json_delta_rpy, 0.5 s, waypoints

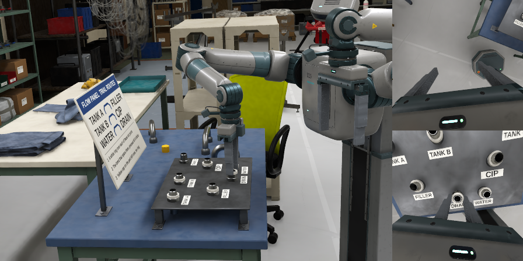R 483 23 98, 0 0 -100, -71 -71 0, 37. L 422 531 349, 0 0 -100, 0 -100 0, 128. Base. Camera 1170 1548 725, -33 -90 -28, -93 36 -5

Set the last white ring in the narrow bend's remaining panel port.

{"right": {"position": {"x": -0.2, "y": 0.3, "z": -11.3}, "grip": 0.24}, "left": {"position": {"x": -0.2, "y": -0.2, "z": 0.1}, "rotation": {"roll": 0.1, "pitch": -0.1, "yaw": 0.0}}}
